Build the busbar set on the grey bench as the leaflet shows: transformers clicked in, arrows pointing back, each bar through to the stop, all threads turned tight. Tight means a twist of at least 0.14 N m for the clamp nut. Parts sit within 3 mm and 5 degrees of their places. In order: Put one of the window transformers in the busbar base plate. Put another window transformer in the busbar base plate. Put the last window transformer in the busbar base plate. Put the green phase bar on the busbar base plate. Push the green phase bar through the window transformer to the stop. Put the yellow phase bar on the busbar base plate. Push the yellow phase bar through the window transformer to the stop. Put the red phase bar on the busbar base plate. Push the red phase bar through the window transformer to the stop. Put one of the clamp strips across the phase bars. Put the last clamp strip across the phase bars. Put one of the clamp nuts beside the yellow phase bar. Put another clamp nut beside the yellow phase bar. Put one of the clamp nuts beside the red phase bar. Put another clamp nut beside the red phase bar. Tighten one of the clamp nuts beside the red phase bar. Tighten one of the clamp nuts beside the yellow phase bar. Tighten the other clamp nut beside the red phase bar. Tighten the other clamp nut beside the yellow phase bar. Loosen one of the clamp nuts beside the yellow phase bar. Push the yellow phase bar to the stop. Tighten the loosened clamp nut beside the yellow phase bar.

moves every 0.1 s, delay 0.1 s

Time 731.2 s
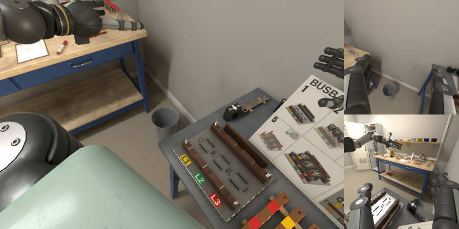C551 R588565332409507542541486590126t500425645i523574647m500574647r477574647e626571223 L459552384554529579582501443126t500576645i523426647m500426647r477426647e367553279 E537551

B525521554
B520517545
B516513535
B511508524
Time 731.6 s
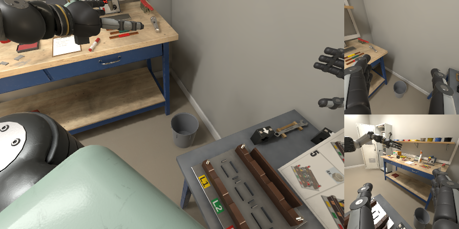C551 R588565332409507542540486590126t500425645i523574647m500574647r477574647e627571225 L459552384555529579582501443126t500576645i523426647m500426647r477426647e366553278 E537551

B506504513
hold
hold
hold
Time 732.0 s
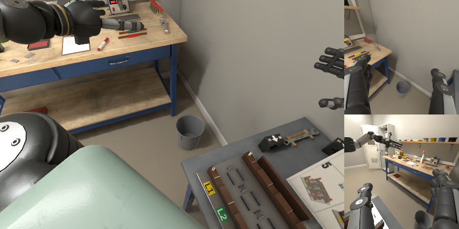C551 R588565332409507542541486590126t500425645i523574647m500574647r477574647e627571229 L459551384555529579582501443126t500576645i523426647m500426647r477426647e366553278 E537551

hold
hold
E492501
R500499498 E469503
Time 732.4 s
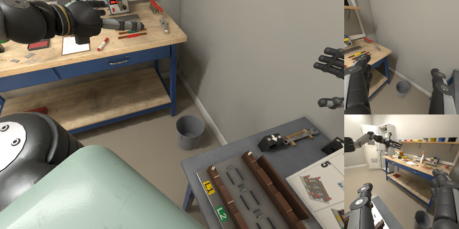C551 R588565333409507542541486590126t500425645i523574647m500574647r477574647e627571229 L459552384554529579582501443126t500576645i523426647m500426647r477426647e366553279 E537551

E436507
E403510
E381513
E375514
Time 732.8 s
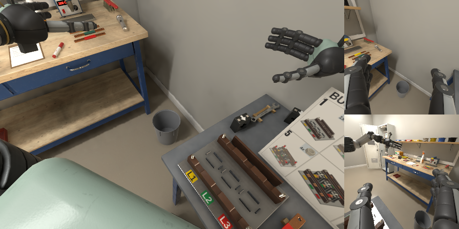C553 R557565354401507515514486598126t500425645i523574647m500574647r477574647e623570266 L419551368530529591595501468126t500576645i523426647m500426647r477426647e359552241 E521553

E385513
E412509
E447505
hold
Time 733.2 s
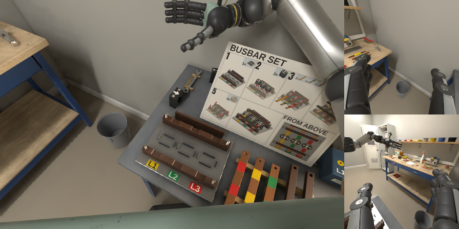C556 R497564370405507469468486594126t500425645i523574647m500574647r477574647e595570321 L367550319486529595599501515126t500576645i523426647m500426647r477426647e371551179 E494556

hold
hold
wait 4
Ri500506498r500506498
Ri500516492r500516492
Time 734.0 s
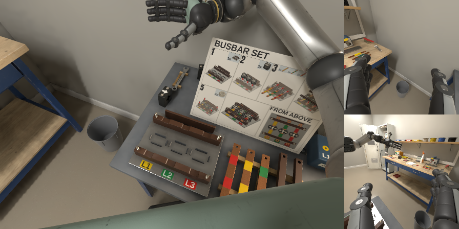C556 R489564370407507464463486592126t500425645i523574647m500574647r477574647e591569326 L363550312481529594598501520126t500576645i523426647m500426647r477426647e374551172 E491556

Ri500516492r500516492
Ri500521486r500521486
Ri500515489r500515489
Ri500511491r500511491
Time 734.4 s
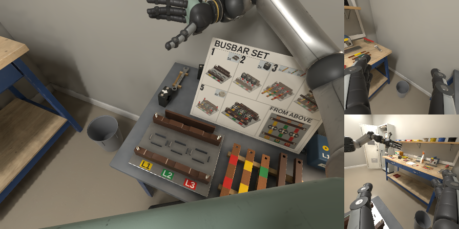C556 R489564370407507464463486592126t500425645i523592638m500574647r477592638e591569326 L363550312481529594598501520126t500576645i523426647m500426647r477426647e374551172 E491556

hold
hold
R494506500503500497500t500502500m500498500 L508507507498498488500t500498500i500502500m500502500r500502500
R486514502507500494500t500506500m500495500 L516517515495495476500t500494500i500506500m500506500r500506500
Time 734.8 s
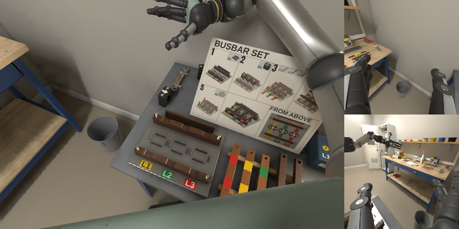C556 R489564370407508464463486592126t500424645i523602629m500574647r477602629e590569327 L363551312481530594598499520126t500576645i523426647m500426647r477426647e373550174 E491556

R479523505510499491500t500509500m500492500 L520524523493492467500t500491500i500509500m500509500r500509500
R477530506513498489500t500510500m500490500 L522528526491489463500t500490500i500510500m500510500r500510500e467488549
R479532507515497487500t500510500m500490500 L524529527489486462500t500490500i500510500m500510500r500510500
R484534507516497486500t500508500m500490500 L525529525489483463500t500492500i500510500m500510500r500510500
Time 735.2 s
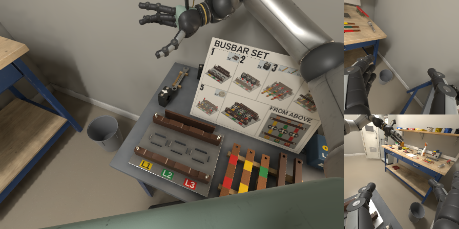C556 R481574372410524464459478589114t500433645i523602629m500565647r477602629e584564330 L371561321488545588586461532113t500567645i523436647m500436647r477436647e363545187 E491556

R490534508518496485500t500507499m500490499 L526529522488479465500t500494500i500510500m500510500r500510500
R495535510519495484500t500506499m500490499 L528529519487477466500t500494500i500511500m500511500r500511500
R502534513519495483500t500506500m500496500 L529529515486474468500t500493500i500511500m500511500r500511500
R507532514518494483500t500507500m500496500 L528529511486473472500t500492499i500511500m500511500r500511500
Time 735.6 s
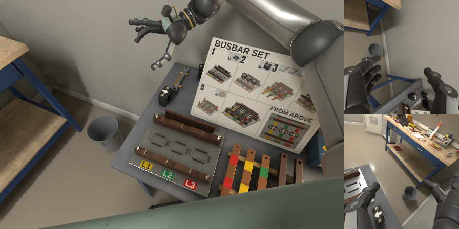C556 R476590376420551468447466578092t500442645i523602629m500552646r477602629e575554334 L383574331494566575543433561093t500559646i523448647m500448647r477448647e353545215 E491556

R509522511515495487500t500500501m500493500e485481503 L523522505490478480500t500492499i500511500m500511500r500511500
R508513507510497491500t500512501i500496503m500473498r500496503e492484500 L516514501493485487500t500491500i500510500m500510500r500510500e502498530
R508509505507497493500t500500499i500501500m500500501r500501500e491486501 L514510498494488491500t500491500i500505500m500505500r500505500e500492522
R508508505507497494500t500502499m500507500e490489501 L513509498495488492500t500490500i500504500m500504500r500504500e503490520
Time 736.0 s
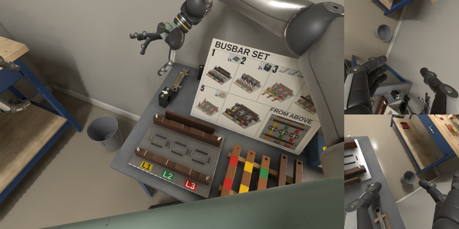C556 R480602381434572476435463566076t500447646i523602630m500541646r477602630e570547334 L393586334496579562499438579071t500550645i523461647m500461647r477461647e351548235 E491556

R508508506507497494500t500503499i500502499m500510500r500502499 L512511500495488492500t500490500e502489518
R511511509508497492500t500502499m500506499 L515515500493486490500t500499500i500503500m500503500r500503500e504487522
R516513513510495489500t500501500m500503500 L521519498491480488500t500488498i500508499m500508499r500508499e507480530
R521514516512494487500m500502500 L525522496490475488500t500498500i500500499m500500499r500500499e510475536
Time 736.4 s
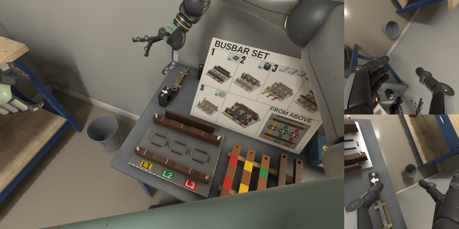C556 R483606385443580481428463559078t500451645i523603628m500546647r477603628e566542335 L398591334496584554476447581058t500541645i523465647m500465647r477465647e352542244 E491556

R527513520514493486500 L526524495490473488500t500497500i500498500m500498500r500498500e514475538
R532513523516492483500 L527525495490472489500e517474539
R537510526516491481500 L521519496492476492500e517476533
R539507526515491481500 L514512497495484495500e513482521
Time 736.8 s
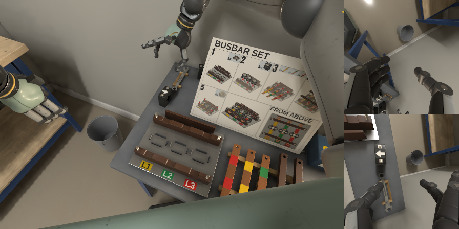C556 R495612394464593494415470543080t500450645i523602630m500548647r477602630e561536335 L408602332493592538438466570053t500537645i523466647m500466647r477466647e358531259 E491556

R539503525515492482500 L507506497497492498500e507490511
R539500524514492483500 Le503496505
R534499520511494485500
R527502514507496488500
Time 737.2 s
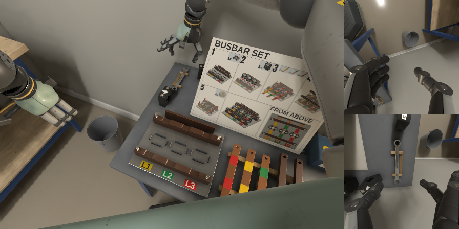C556 R514614408492599513404489525080t500450645i523602630m500548647r477602630e557531334 L412606331491594532426472562054t500537645i523465647m500465647r477465647e361526265 E491556

R516503507504497493500
hold
hold
hold
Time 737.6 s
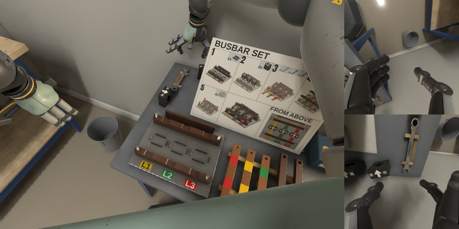C556 R520615411501598518402497521080t500450645i523602630m500548647r477602630e556531333 L412606331491594532426472562054t500537645i523465647m500465647r477465647e361526265 E491556

hold
hold
R502499497 L502498499
L502498498
hold
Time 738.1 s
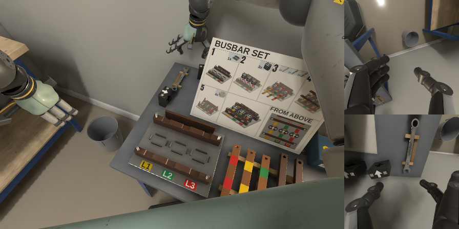C556 R520615411501598518402497522080t500450645i523602630m500548647r477602630e557530333 L412605331491594532426472562054t500537645i523465647m500465647r477465647e362526265 E491556

hold
hold
R508504499499501500500t500503500m500497500
R517509500497501500500t500504500m500494500
R524513501495500499500t500514499i500498501m500479498r500498502
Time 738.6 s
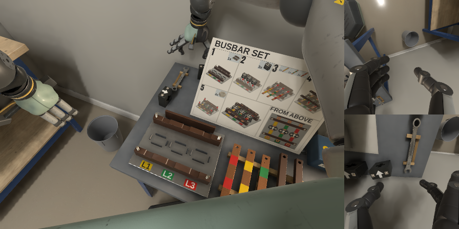C556 R522617411501599517403497523078t500451645i523602630m500547647r477602630e557531334 L412605331491594532426472562054t500537645i523465647m500465647r477465647e362526265 E491556

R525514501494499499500t500502500i500501499m500499500r500501499
R524515498495498499500
R522513495496496499500
R519512490497493500500
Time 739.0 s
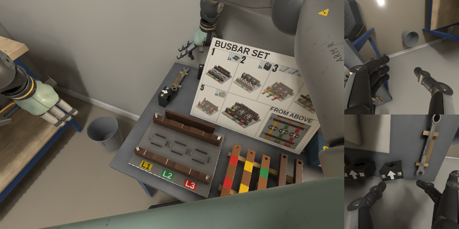C556 R532623411502600509402500520069t500456645i523600631m500542647r477601630e556535334 L412605331491594532426472562054t500537645i523465647m500465647r477465647e361526265 E491556

R513512487499492501500
R508514491500495501500
R503515495500498500500i500502498
R500512498
